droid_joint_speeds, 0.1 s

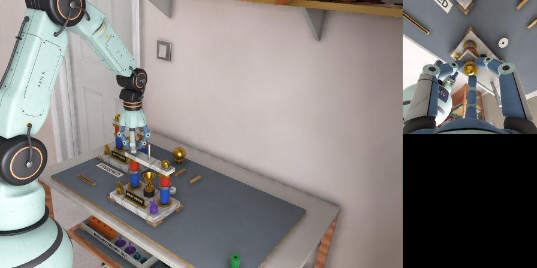R joints -6 12 119 -1 41 85, 396 39 198, 1 0 -100, 20 -98 0, 30, tips 0 -22 146, 23 7 145, -16 16 145. Torso joints 278. Base. Camera -352 -782 754, 74 53 -41, 60 -80 6

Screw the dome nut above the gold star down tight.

[0.00, 0.01, -0.01, 0.01, 0.01, -0.03, 0.76, 0.000, 0.000, 0.000, -0.001, 0.014, 0.001, 0.000, 0.000, 0.000, 0.000, 0.000, 0.000, 0.00]
